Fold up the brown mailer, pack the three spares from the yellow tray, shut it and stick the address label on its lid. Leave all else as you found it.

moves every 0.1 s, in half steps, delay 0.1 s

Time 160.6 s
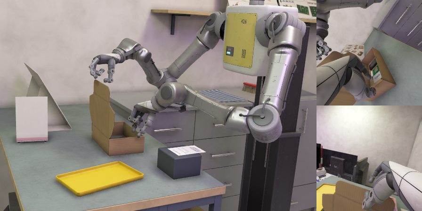C513 R446561630492581441416463460015t516529622i518573623m507547580r489544572e513575734 L485607611462592492554516417015t515472634i517428635m507453580r489457571e593577554

Re509512485
Re525528459
Re537538436
Re540536426
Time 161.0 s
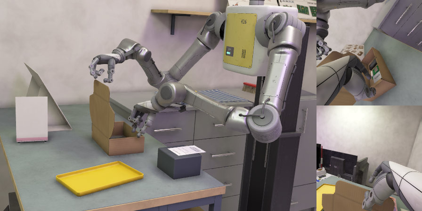C513 R446561630492580441416463460015t516529622i518573623m507547580r489544572e515578730 L485607611462592492554515417015t515472634i517428635m507453580r489457571e593577554

Re541530425
Re540524423
Re526514446
hold
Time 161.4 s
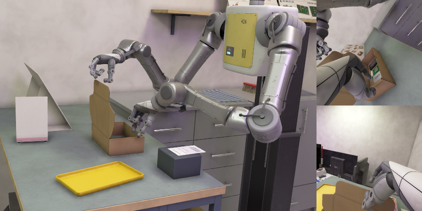C513 R446561630493580441416463460015t516529622i518573623m507547580r489544572e525585713 L485607611462592492554516417015t515472634i517428635m507453580r489457571e593577554

hold
R502512501498500503500e501502517 L501522503
R501526503497500505500e506506536 L501546503500502500500
R501534503496502507500e513508532 L501556503
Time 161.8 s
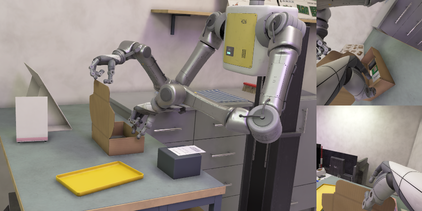C513 R446563629491580441417461460015t516529622i518573623m507547580r489544572e525585713 L485611611462592492554515417015t515472634i517428635m507453580r489457571e593578554

R501530503496502507500e518510516 L502552501
R502518501e513508506 L503534502
R502514501e506504501
Rr500499501e503502499
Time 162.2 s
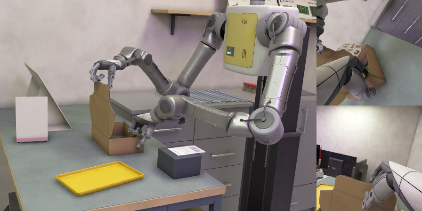C513 R446567630487579440419457461015t516529622i518573623m507547580r489544570e528587718 L485619612462592493553516417015t515472634i517428635m507453580r489457571e595580557

Rt500501500i500499500 Lt501497500
Rt500504500i500496500 Lt501494500i500504500
L500500500t501494500
Rt501504500i501496500 Lt501495500
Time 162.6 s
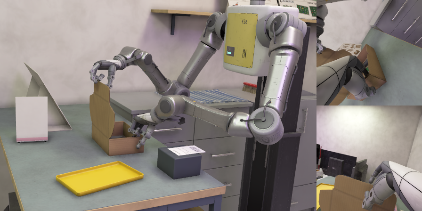C513 R445567630487579440419457461012t516531622i518571623m507547580r489544570e528587718 L485619612462592493553516417010t516468634i517430635m507453579r489457571e595580557

Rt501504500i501496500 Lt501495500i500504500
Rt501504500i501496500 Lt501496500i500504500
Rt501504500i500496500 Lt501496500i500504500
Rt501504500i500496500 Lt501496500i501504500
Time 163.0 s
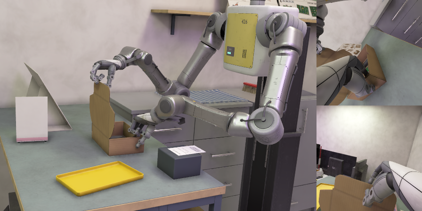C513 R445567630487579440419457461005t517536622i519567623m507547580r489544570e528587718 L485619612462592493553516417003t516463634i517434635m507453579r489457571e595580557

Rt501504500i500496500 Lt500501500i500504500
Rt500504500i500496500 Li500504500
Rt500504500i500495500 Li500504500
Rt500504500i500495500 Lt501491498i501506498
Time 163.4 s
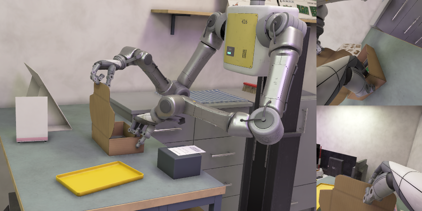C513 R445567630487579440419457461000t518541622i519562624m507547580r489544570e528587718 L485619612462592493553516417001t516463635i517438636m507453579r489457571e595580557

Rt500501500i501495500 Lt502482494i503514494m500500497r500500497
Rt500504499i501496498r500499501 Lt503476492i504520491
Rt501509496i502491494m500500497r500500498 Lt502481493i503516493m500500497r500500497
Rt501514494i502487491r500500497 Lt501489497i501509497m500500497r500500497
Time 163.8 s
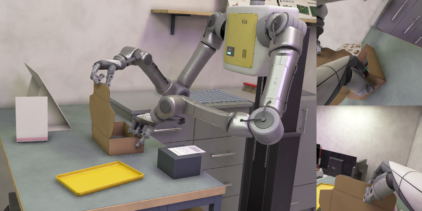C513 R445567630487579440419457461000t518541622i519560624m507547580r489544570e528587718 L485619611462592493553516417000t517459634i519439635m507453577r489457568e595580557

Rt501514494m500500496 L501500503t501488496i500512495m500500497r500500497
Rt501515495i502488494m500500497r500501497 L501506503t501492497i500508497m500500497r500500497
Rt501514495m500500497 L499510502t501491497m500500497r500499497
R499508502t501514495m500500497r500501497 L499510502t501490497m500500497r500499497
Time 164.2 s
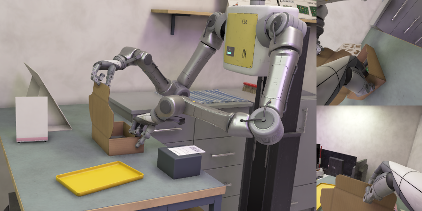C513 R446567630487579440418457461000t518543621i519559623m507547575r489546566e528587718 L485620612461592493553516417000t517460634i517439635m507452573r489456564e595580557

Rt501513495m500500497r500501497 L500508500501500498500t501487496i502510496m500500497r500499497
Rt501513495m500500497 Lt501485495i502512495m500500497
Rt501513495i503487493m500500497r500501497 Lt502483494i503514494m500500497r500499498
R502508504t501513495m500500497r500500498 L501506503t502480493i503518493m500499498
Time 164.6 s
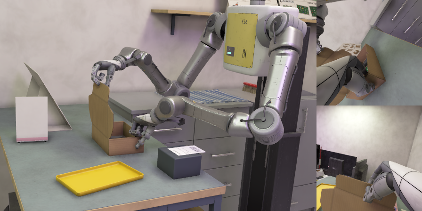C513 R445567630488579439418457461000t518543621i519560623m507547572r489547563e528587718 L485620611462592493553516417000t517460634i518439634m507452570r489455562e595580557

R512510507497500505500t501513495m500501497 Lt502480492r500498499
R520512510493500512500t501512495r500499499 Lt502480492m500499499
R523520512490498520500t501512495 Lt502480492
R522530511487498525500e558524531 Lt502480492
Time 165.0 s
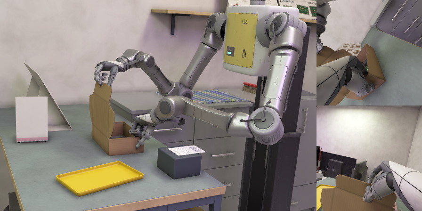C513 R448568631483576437421452463000t518543621i523560624m507548568r489547561e532589719 L485620612462592493553516417000t517459634i517439635m507451568r489453560e595580557

R518538509485500528500t501512495m500501499e565524532 Lt502480492
R516544508482500529500t501512495e568524527 Lt502480492i503519492
R516546508481498531500t501511496e567520525 Lt502480492
R521544508483498532500t501511495e560516528 Lt502480492
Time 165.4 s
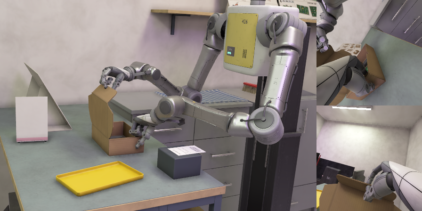C513 R452573633466562429436430469000t519544621i523559622m507549567r489547560e547594726 L485620612462592493553516417000t517460634i517440635m507451568r489453560e595580557

R523542509485500528500t501511495 Lt502480492
R521542508488500523500t501511495 Lt502479492
R517542506493498512500t501512495 Lt502479492
R514542504t501513494 Lt502479492
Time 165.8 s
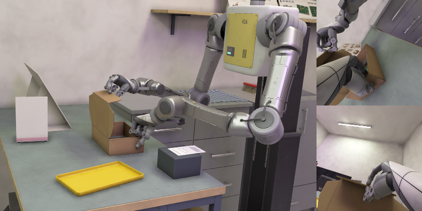C513 R456579635457549424449417476000t518542623i523560622m507549567r489547560e556596731 L485620612462592493553516417000t517460634i517440635m507451568r489453560e594580557

R510538504t502514493 Lt502479492
R506530501t501512494i498490496 Lt502479492
R506512501503500495500t501505498i499496500 Lt502479492
R510494504505500491500t500502499i500500501 Lt502479492
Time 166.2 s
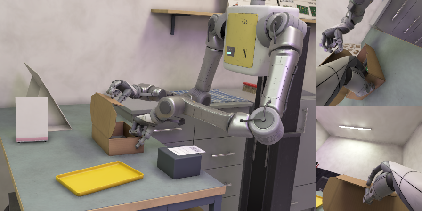C513 R457583635457548424450417476000t517539624i522560621m507549567r489547560e557596733 L485620612462592493553516417000t517460634i517440635m507451568r489453560e595580557

R510480506506500490500t501502498i501501501 Lt502479492
R513472506506500490500 Lt502479492i503518493
R519464507505502489500t500500499i500501501 Lt502479492
R524460510506502487500t500497500i501503500 Lt502479492
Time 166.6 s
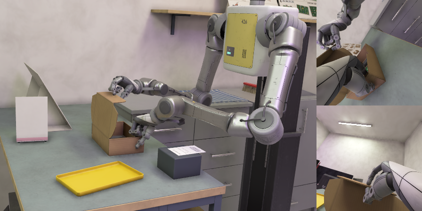C513 R460578637460553426444421473000t518540623i523562622m507549567r489547560e558596733 L485620612462592493553516417000t517460634i517440635m507451568r489453560e595580557

R525458513507500485500t499492500i500508501m500499504r500499503 Lt502479492
R522460514508500486500t499490500i497513501m500498507r500499506 Lt502479492
R514474508505500491500t498489499i496514501m500498508 Lt502479492
R505488503t498491499i495509500m500499508r500499506 Lt501479492
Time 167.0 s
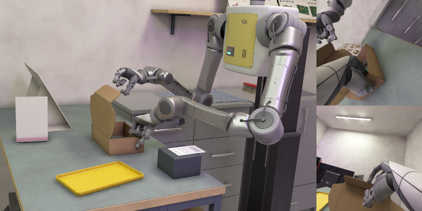C513 R464571639465561428437428470012t517532623i522572624m507547572r489546565e559596732 L485620612462592493553516417000t517460634i517440635m507451568r489453560e595580557

Rt499495500i497503500r500498505 Lt501479492
Rt500498500i498499500m500500504 Lt501479492
R502500501i499498500r500499502 Lt501479492
Lt501479492
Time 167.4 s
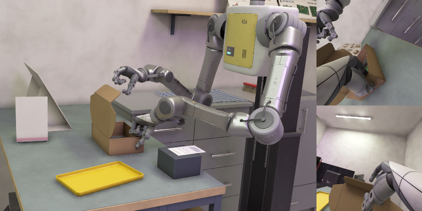C513 R465570639465561429436429470021t516525622i518577624m507547579r489544570e559596732 L485620612462592493553516417000t517460634i517440635m507451568r489453560e595580557

Lt501479492
Rr500500501 Lt501479492
Lt501479492
Lt501479492
Lt501479492
Lt501479492
R492496516505496496500 L502502501t501489497i502509497
R477490545515490488500 L502498501t500501500i500501500
R467484566522484483500 L499494502i500499500
